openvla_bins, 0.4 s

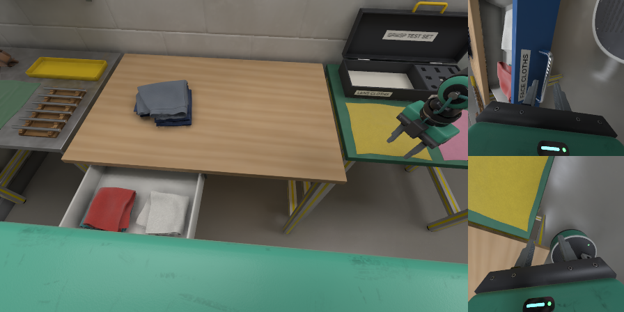R 468 -27 619, -1 54 84, 42 77 -48, 50. L -339 350 607, 7 -21 97, -5 97 22, 32. Base. Head 5 57. Camera 1438, 0 -54 -84

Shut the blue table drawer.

128 128 128 128 128 128 115 128 127 136 129 128 129 73 128 128 128 128 128
